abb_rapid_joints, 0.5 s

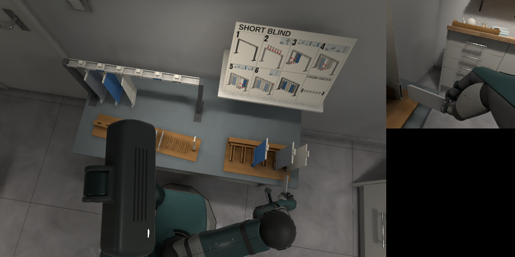R joints -27 53 123 -48 42, 511 272 54, 12 51 -85, 99 -8 9, 0, tips 16 42 124, 21 54 125, 5 53 125. Torso joints 658. Base. Camera 79 167 1316, -3 27 -96, 99 15 1
MoveAbsJ [-27.4,53.1,123.4,-47.6,41.6], vmax, fine, tool0;
g_MoveTo 0.0;
Set_thumb [15.6,42.3,124.0];
Set_index [21.4,53.6,124.9];
Set_middle [4.8,53.4,125.3];
Set_torso [658.5];
Set_base [0.0,0.0,0.0];

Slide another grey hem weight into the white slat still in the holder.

MoveAbsJ [-29.0,55.6,120.7,-48.0,42.6], vmax, fine, tool0;
Set_thumb [21.6,83.4,98.0];
Set_index [18.4,24.8,108.0];
Set_middle [5.0,36.3,115.2];
Set_base [0.2,0.0,0.0];
